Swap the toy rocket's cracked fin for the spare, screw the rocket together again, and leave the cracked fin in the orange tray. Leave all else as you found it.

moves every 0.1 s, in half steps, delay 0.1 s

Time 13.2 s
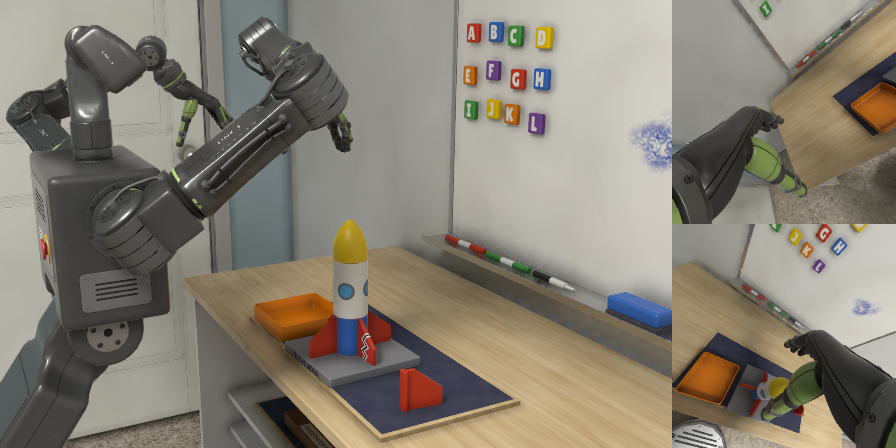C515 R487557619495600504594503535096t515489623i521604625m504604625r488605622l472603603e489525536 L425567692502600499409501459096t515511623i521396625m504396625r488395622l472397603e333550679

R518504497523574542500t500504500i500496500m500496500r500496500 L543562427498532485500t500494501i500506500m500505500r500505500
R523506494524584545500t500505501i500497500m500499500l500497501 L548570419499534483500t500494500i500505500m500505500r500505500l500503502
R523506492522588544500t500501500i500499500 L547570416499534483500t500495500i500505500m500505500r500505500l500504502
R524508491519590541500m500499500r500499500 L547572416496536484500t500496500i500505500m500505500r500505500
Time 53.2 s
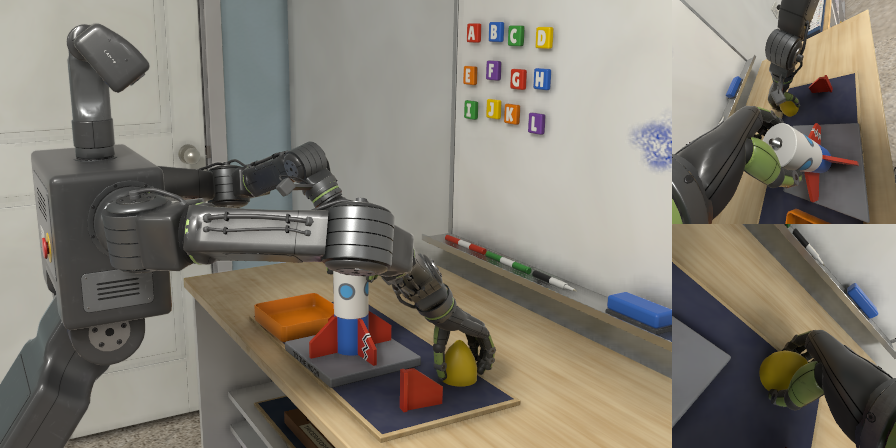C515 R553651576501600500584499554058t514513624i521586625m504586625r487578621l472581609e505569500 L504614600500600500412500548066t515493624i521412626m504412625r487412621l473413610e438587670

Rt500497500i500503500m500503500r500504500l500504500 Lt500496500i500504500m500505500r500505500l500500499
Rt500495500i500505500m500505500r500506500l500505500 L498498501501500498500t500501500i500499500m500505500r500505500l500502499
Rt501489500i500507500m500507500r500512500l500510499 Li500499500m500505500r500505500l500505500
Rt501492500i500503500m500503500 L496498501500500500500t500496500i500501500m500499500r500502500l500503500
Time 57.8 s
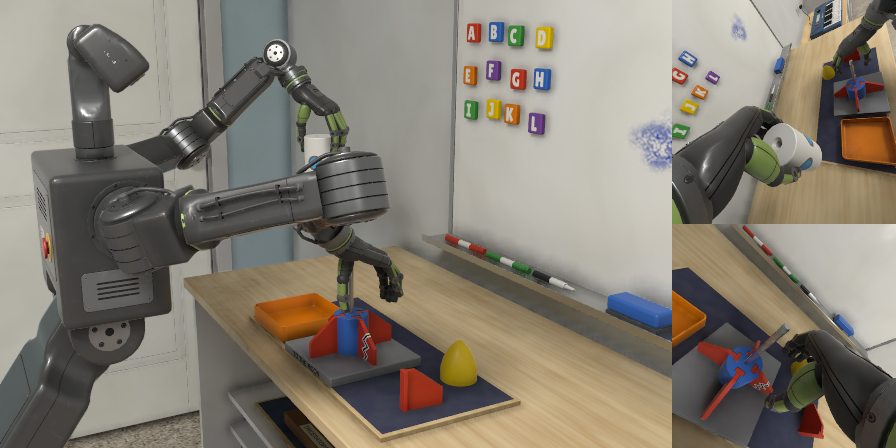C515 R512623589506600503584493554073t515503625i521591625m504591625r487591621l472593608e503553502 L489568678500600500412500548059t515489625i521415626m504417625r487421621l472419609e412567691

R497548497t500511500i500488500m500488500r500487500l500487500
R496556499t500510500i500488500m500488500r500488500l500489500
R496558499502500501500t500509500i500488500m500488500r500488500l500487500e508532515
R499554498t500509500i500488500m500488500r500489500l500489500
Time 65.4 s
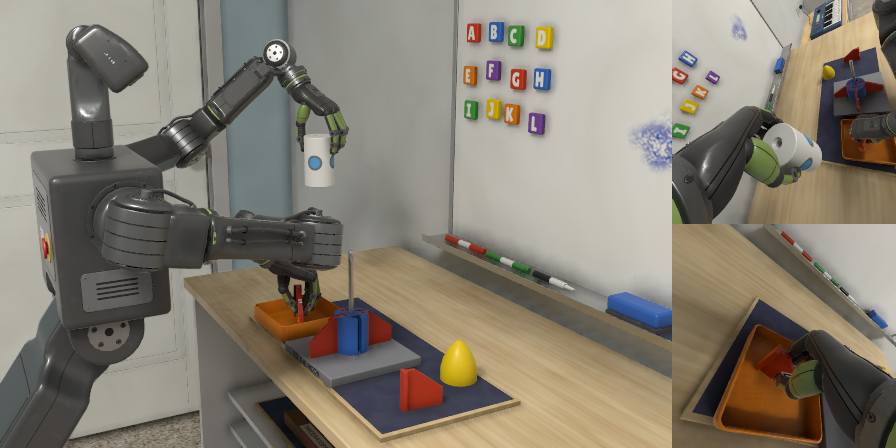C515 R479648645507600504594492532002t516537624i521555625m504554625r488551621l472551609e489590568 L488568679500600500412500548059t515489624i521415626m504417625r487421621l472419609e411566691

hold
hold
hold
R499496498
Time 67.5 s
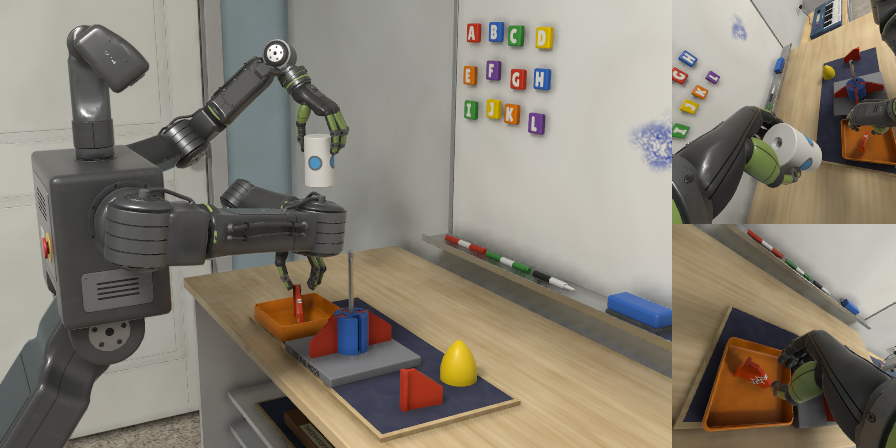C515 R479631639507600503599493508029t515524625i521569625m504569625r488569621l473571610e490584568 L489568679500600500412500548059t515489624i521415626m504417625r487421621l472419609e411566691

R507480408498600501500e494410513 Le500498500
R510480407498602499500e494408506
R512482405496604499500e500428492
R512482407498604501500e511450476
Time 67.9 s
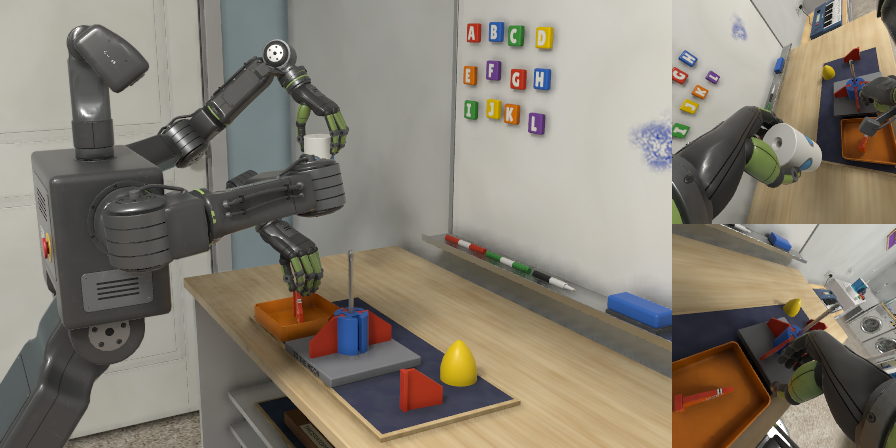C515 R481627619507600498579493440029t515525625i521568625m504569625r488569621l473571610e489567570 L488568679500600500412500548059t515489624i521415626m504417625r487421621l472419609e411566691

R515480410498604501500e522466463
R521482410498604501500e533482447
R528484415498604501500
R532484418499604502500
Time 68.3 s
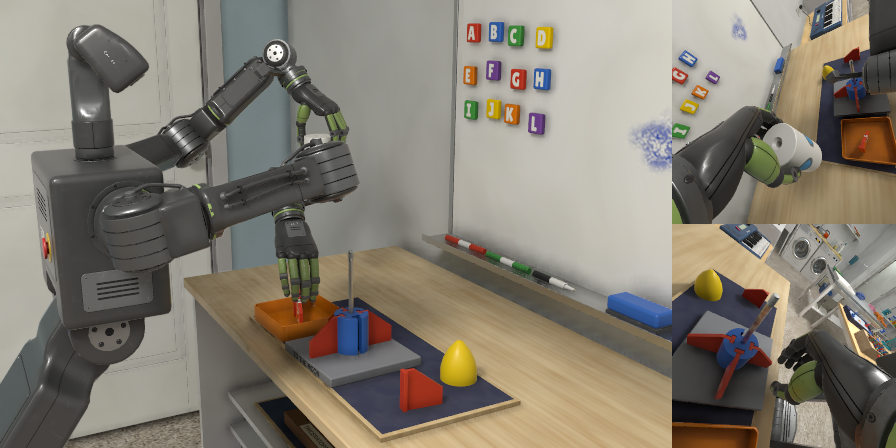C515 R485624601503600494515493401029t515525625i521568625m504569625r488569621l473571610e494559562 L489568679500600500412500548059t515489624i521415626m504417625r487421621l472419609e411566691

R537484421499604502500
R542482423499602502500
R548482427498602501500
R551482430498602499500e520496387
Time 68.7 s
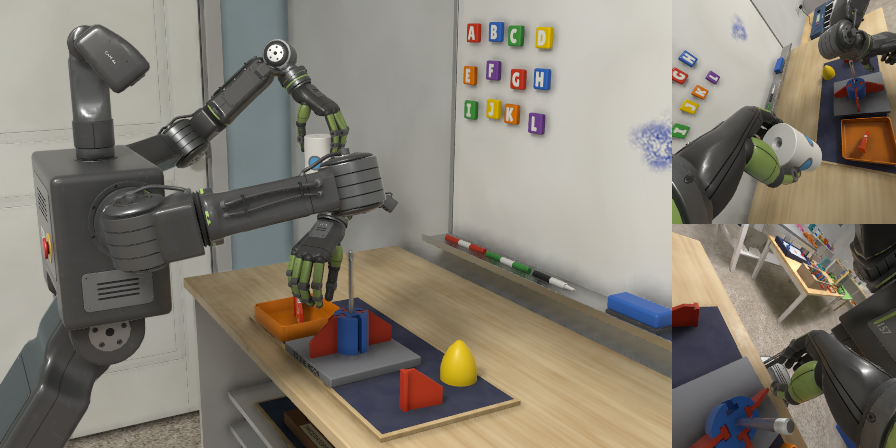C515 R493620584497600494442493419029t515525625i521568625m504569625r488569621l473571610e504560541 L489568679500600500412500548059t515489624i521415626m504417625r487421621l472419609e411566691

R556482434500602500500e511494384
R561482437500600500500e502500385
R567484439500600500500e494500391
R570484442500600500500e486502395
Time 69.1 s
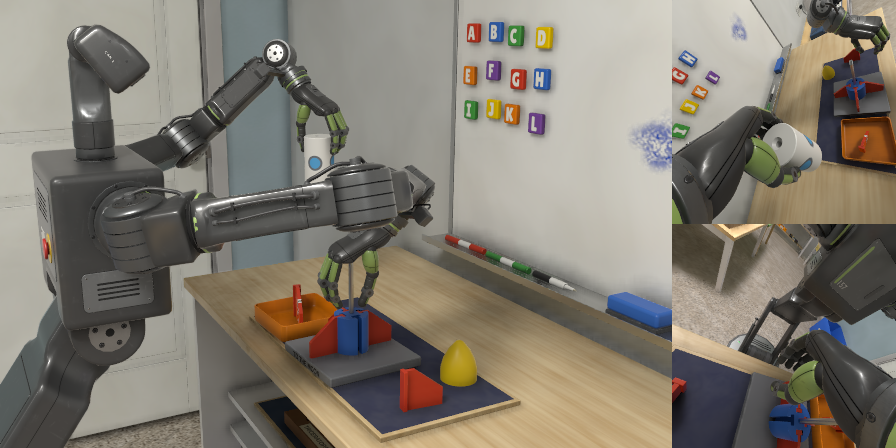C515 R506617571493600498402493482029t515525625i521568625m504569625r488569621l473571610e506559516 L489568678500600500412500548059t515489624i521415626m504417625r487421621l472419609e411566691

R571484445500600500500e480504402 Lt502486499i500508499m500505499
R573486447499600498500
R573498445499602498500
R568516448501598498500
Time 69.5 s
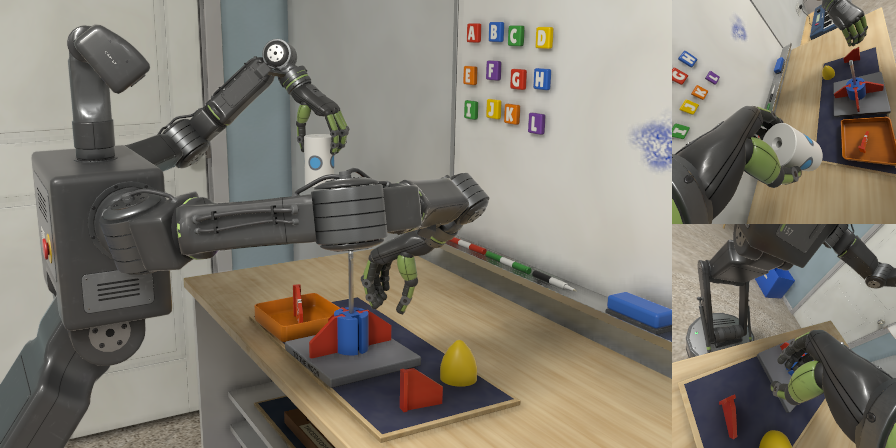C515 R522614559494600503416493555029t515525625i521568625m504569625r488569621l473571610e502559493 L489568678500600500412500548059t516489624i521415625m504417625r487421621l472419609e411566691

R555550456500580500500
R540576466500560500500
R522574482501534498500
R506556494501512498500
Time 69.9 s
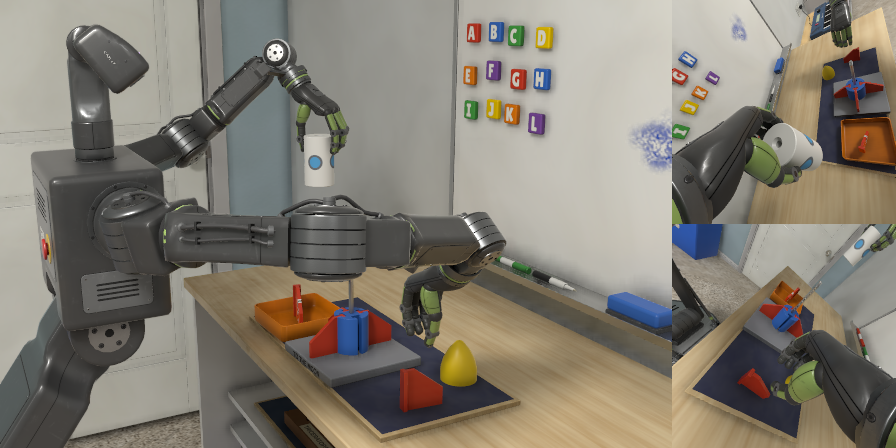C515 R534626550496600506458493590029t515525625i521568625m504569625r488569621l473571610e496565479 L489568678500600500412500548059t516489624i521415625m504417625r487421621l472419609e411566691

R498530499
hold
R498498501 Lt499486499
hold
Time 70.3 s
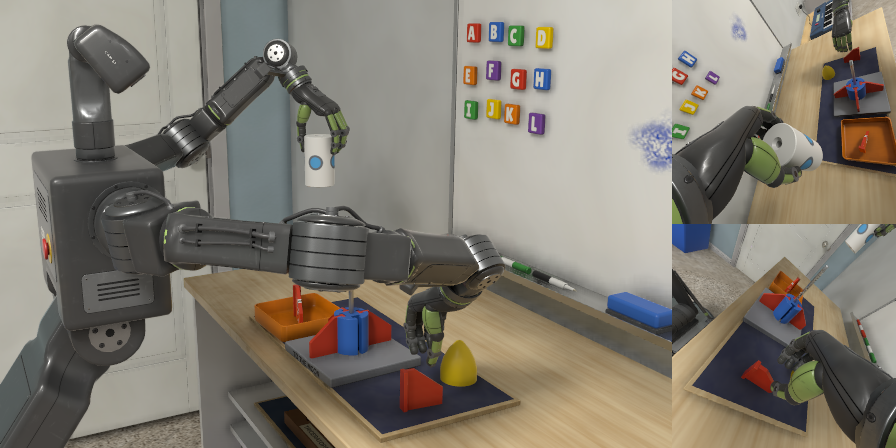C515 R534632550497600507460493591029t515525625i521568625m504569625r488569621l473571610e495568478 L489568678500600500412500548059t516489624i521415625m504417625r487421621l472419609e411566691

hold
hold
R497518503t500504499i500498500r500497500l500497500
R497540503t501509498i500496499m500499500
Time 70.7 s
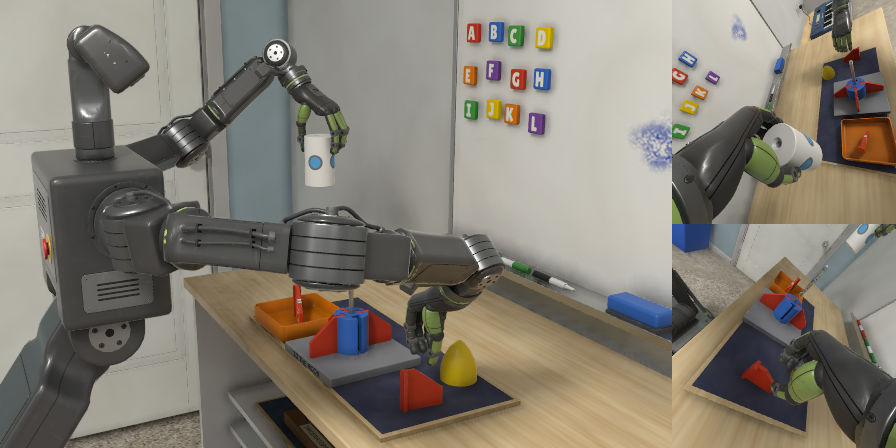C515 R534632550497600507460493591029t515525625i521568625m504569625r488569621l473571610e495568478 L489568678500600500412500548059t515489624i521415625m504417625r487421621l472419609e411566691

R498556501t500504499i500499500e510516516
R498558501t500506499i500497500m500498500
R498550501t500509498i499495499m500497499
R496538499t500499501i500499500m499500500
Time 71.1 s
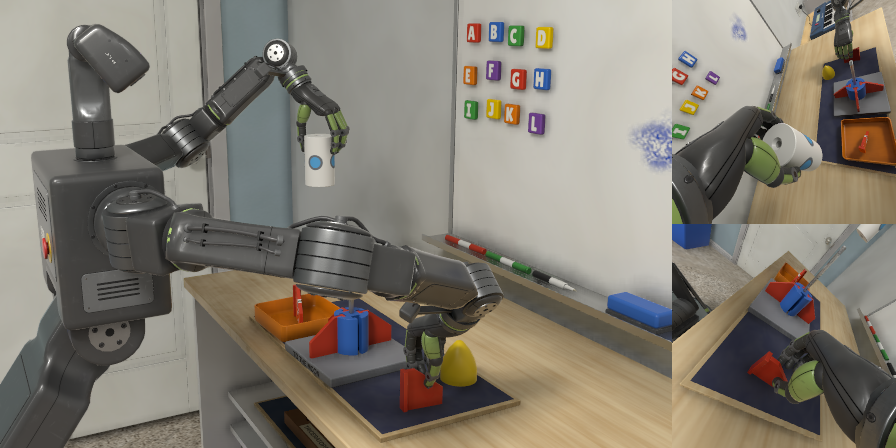C515 R534644551497600506460493591019t515532623i521565625m504567625r488566621l473568610e497571481 L489568678500600500412500548059t515489624i521415625m504417625r487421621l472419609e411566691

R496520499t500494501i500502500m500499500
hold
hold
hold
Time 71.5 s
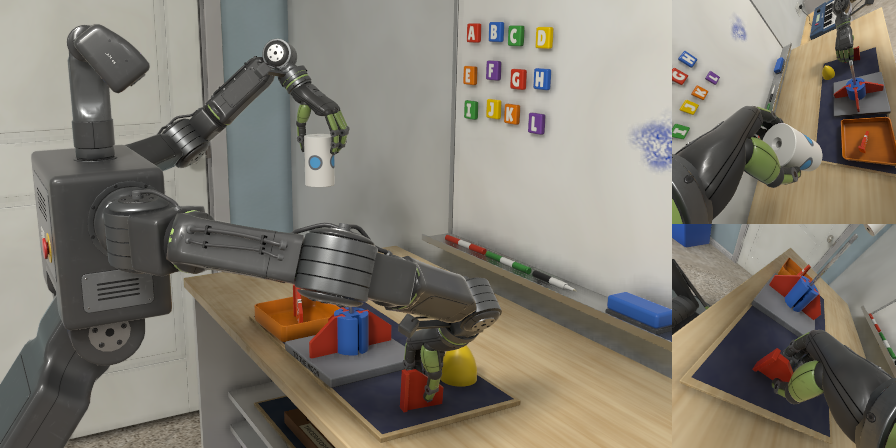C515 R534649551497600507459493591022t515528624i521566625m504566625r488566621l473568610e498573482 L489568678500600500412500548059t515489624i521415625m504417625r487421621l472419609e411566691

hold
hold
hold
hold
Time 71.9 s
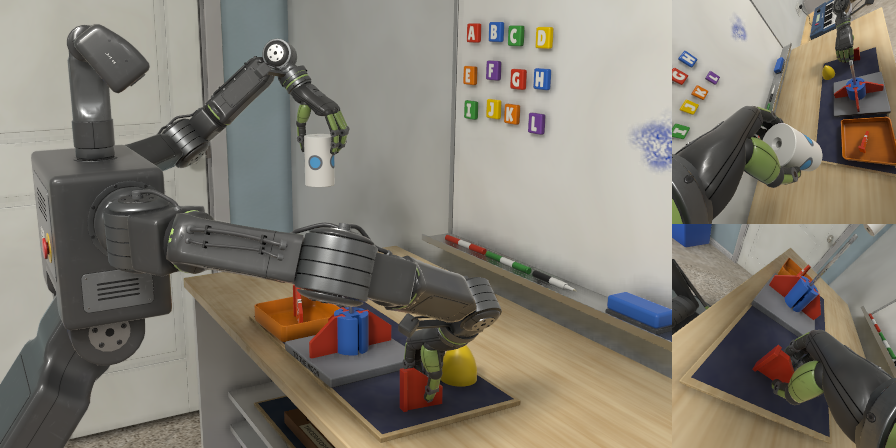C515 R534649551497600507459493591023t515528624i521566625m504566625r488566621l473568610e498573481 L489568678500600500412500548059t515489624i521415625m504417625r487421621l472419609e411566691

Rt500504500i500496500m500496500r500496500l500495500
R498496499500502500500
Ri500496500m500496500r500495500l500494500
R498498499500500500500t500503500i500496500m500496500r500495500l500494500
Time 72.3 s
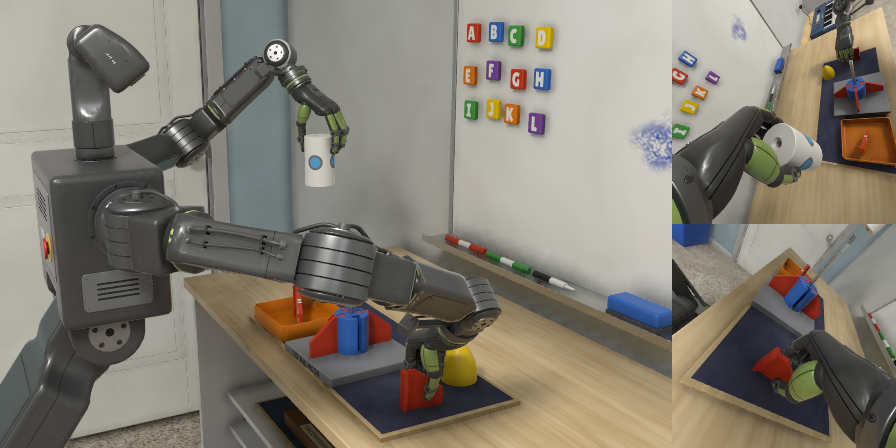C515 R534648551497600507460493591017t515531624i521563625m504563625r488562621l472564610e498573481 L489568678500600500412500548059t515489624i521415625m504417625r487421621l472419609e411566691

Rt500503500i500496500m500496500l500494500
Ri500496500m500496500r500495500l500494500
Rt500503500i500495500m500496500r500495500l500494500
Rt500503500i500496500m500496500r500495500
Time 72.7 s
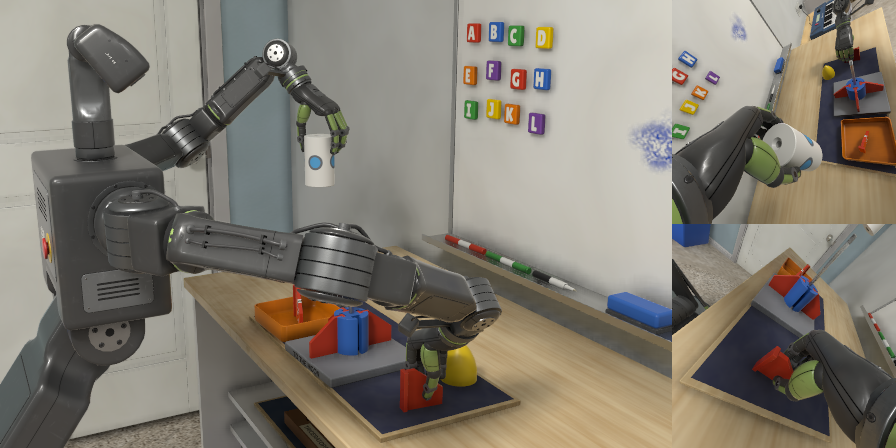C515 R534648551497600507460493591009t516534624i521558625m504558625r488557622l472557610e498573481 L489568678500600500412500548059t515489624i521415625m504417625r487421621l472419609e411566691

Rt499503500i500495500m500496500r500495500
Rt499499500i500495500m500496500
Ri500500499m500495500
R498496499t500506499i500498499m500500499r500498500l500498500
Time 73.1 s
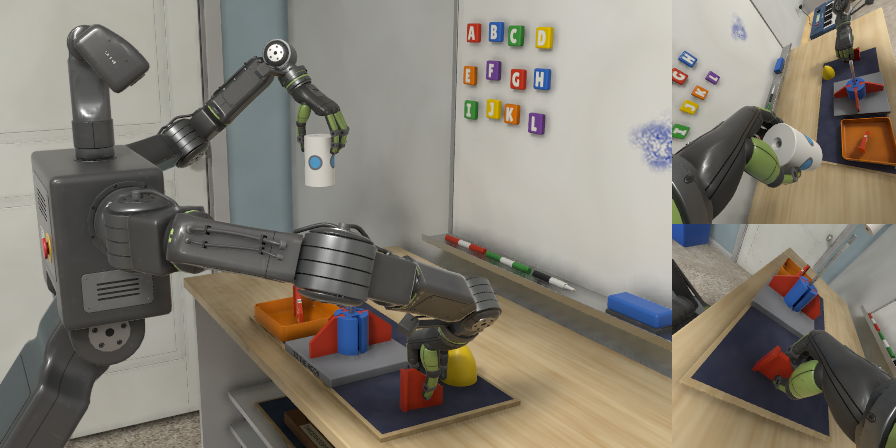C515 R534648551497600507460493591005t515534624i521554626m504553625r488552622l472553610e498573481 L489568678500600500412500548059t515489624i521415625m504417625r487421621l472419609e411566691

R498480499t501513496i499497498m500500499r500498500
R498464501500494500500t502517495i499493498
R493462508500466500500i499491497m500498499r500497499
R488468517500436500500t501513496i500490497m500497499
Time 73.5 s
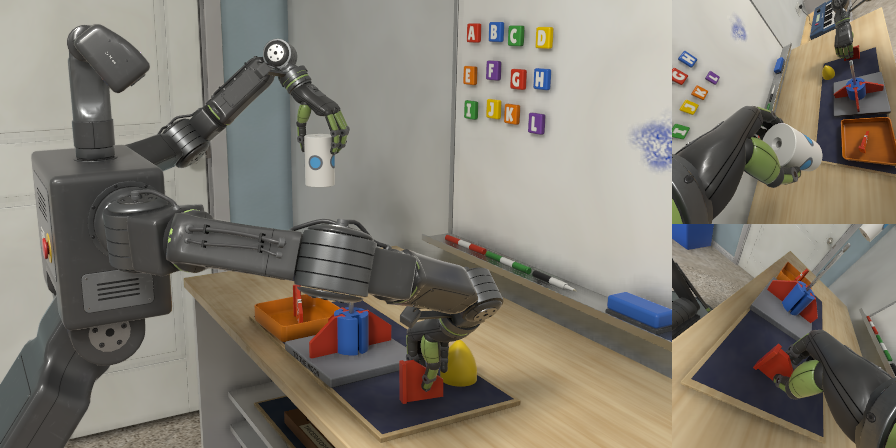C515 R534644551497600506456493589003t516537624i521556626m504554625r488551622l472552610e497572481 L489568678500600500412500548059t515489624i521415625m504417625r487421621l472419609e411566691

R485474527500412500500i500489496m500496498
R482478530500398500500
R480478530500394500500m500498499e531492618
R480478530500394500500
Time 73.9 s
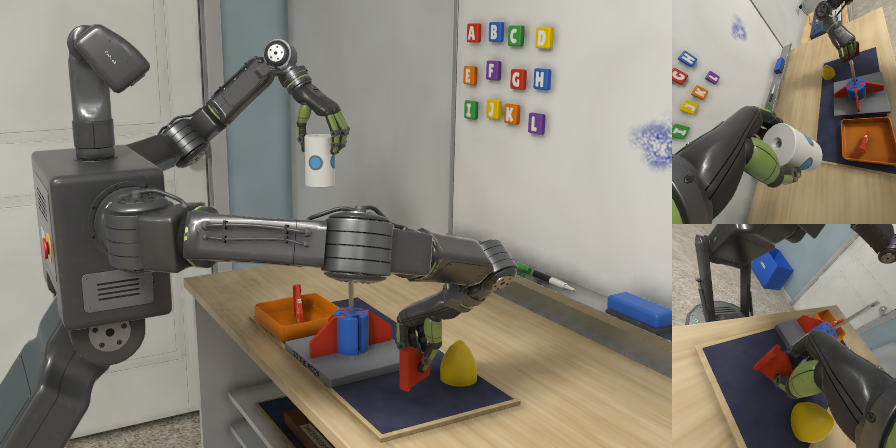C515 R531639556494600503410493542002t516536624i522554626m504553625r487550622l472551610e504572498 L489568678500600500412500548059t515489624i521415625m504417625r487421621l472419609e411566691

R480478530500394500500 Lt501486499i499508500
R479480529498392499500
R479478527498392499500
R481478528500394500500e494468574
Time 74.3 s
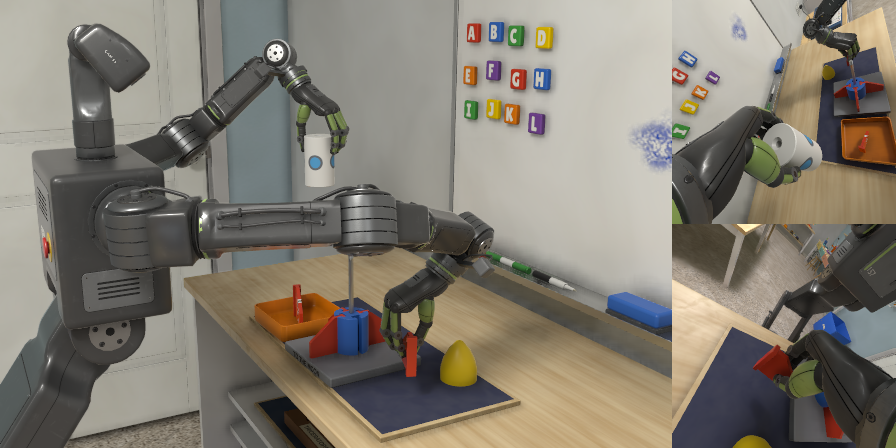C515 R527635563494600497407493464002t516536624i522554626m504553625r487550622l472551610e507569520 L489568678500600500412500548059t515489624i521415625m504417625r487421621l472419609e411566691

R481480528500394500500e489456562
R479480527500394500500e488454546
R480478525500394500500
R482478526500394500500
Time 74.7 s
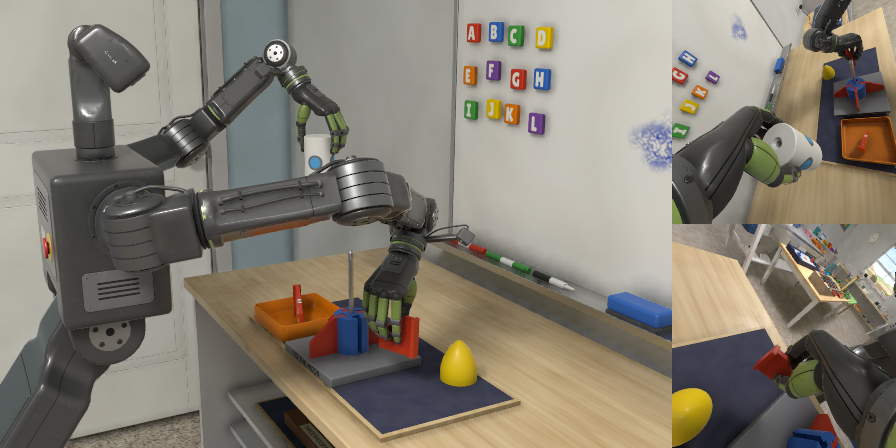C515 R524630569498600493460493408002t516536624i522554626m504553625r487550622l472551610e506561532 L489568679500600500412500548059t515489624i521414625m504417625r487421621l472419609e411566691

R482480526502394501500
R482480526502396501500
R480478523500396500500
R480478523500396500500e491456476
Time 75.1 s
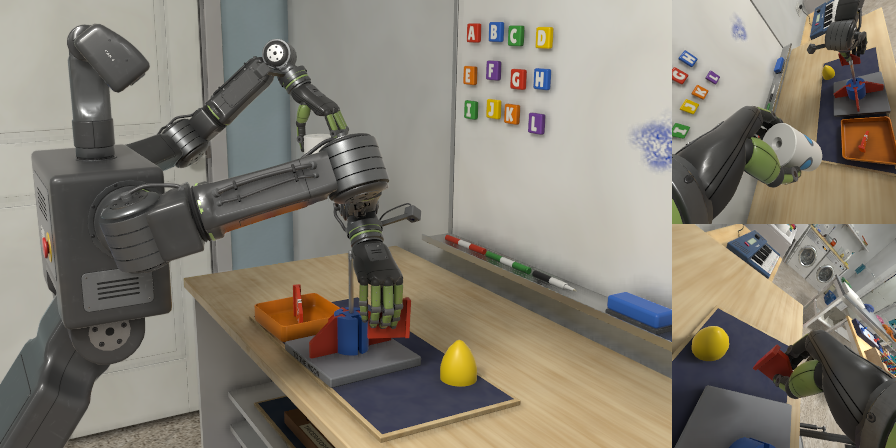C515 R520626575503600494538493408002t516536624i522554626m504553625r487550622l472551610e504552533 L489568679500600500412500548059t515489624i521414625m504417625r487421621l472419609e411566691

R482478524502396501500e493464462
R482478524502394501500t500514495i498490496r501497498e496476444
R482480524502394501500
R482480524502394499500
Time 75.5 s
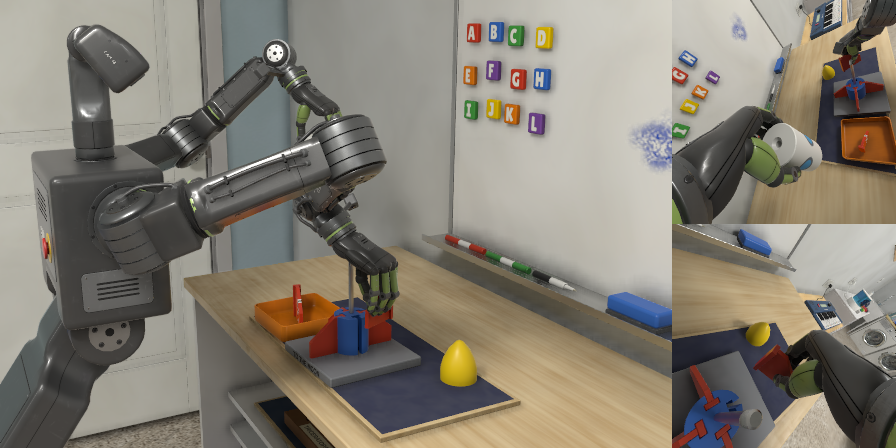C515 R516622581507600498592493462002t516536624i521554626m504553625r488550621l472551610e502545525 L488568679500600500412500548059t515489624i521414625m504417625r487421621l472419609e411566691

R483478522502394499500m500499500r500499499
R483480522502398501500
R486490519502412501500
R491502514502432499500e493512448
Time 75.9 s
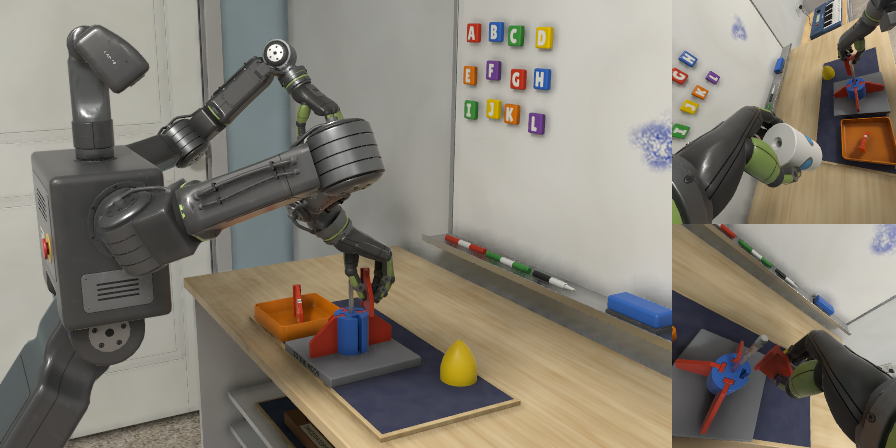C515 R513619587506600504592493538002t515536624i520555626m504553625r488550621l472551610e501543507 L489568678500600500412500548059t515489624i521414625m504417625r487421621l472419609e411566691

R496518507502462501500
R499526502
R498520499
hold
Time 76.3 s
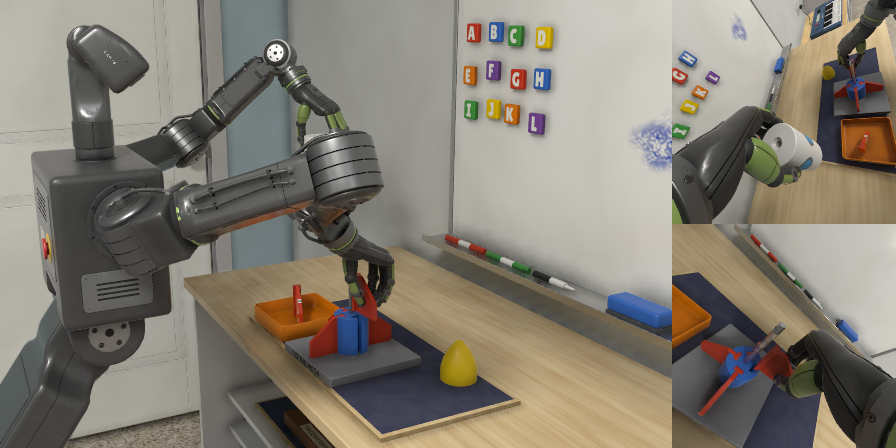C515 R512623588505600506581493559002t515536624i520555626m504553625r488550621l472551610e501546501 L489568678500600500412500548059t515489624i521414625m504417625r487421621l472419609e411566691

hold
hold
hold
Rt499513496r500499500
hold
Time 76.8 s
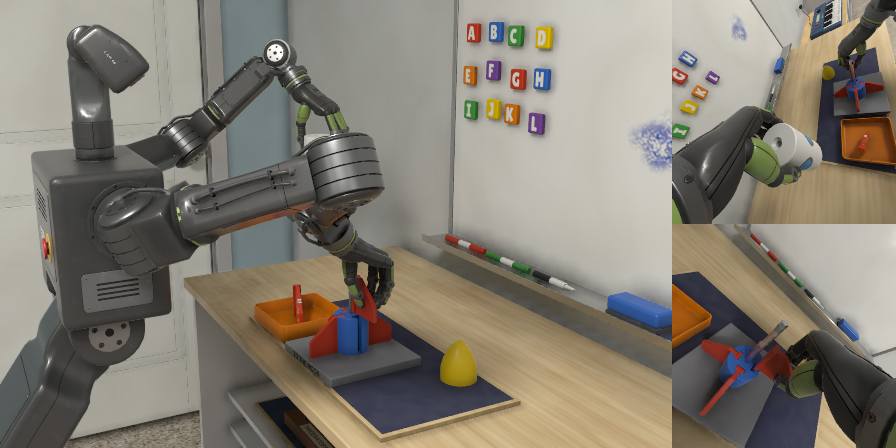C515 R512623588505600506581493558002t515536624i520555626m504553625r488550621l472551610e501547501 L489568678500600500412500548059t515489624i521414625m504417625r487421621l472419609e411566691

hold
R499500498500498500500
R501504498503496503500
R501506498505496504500
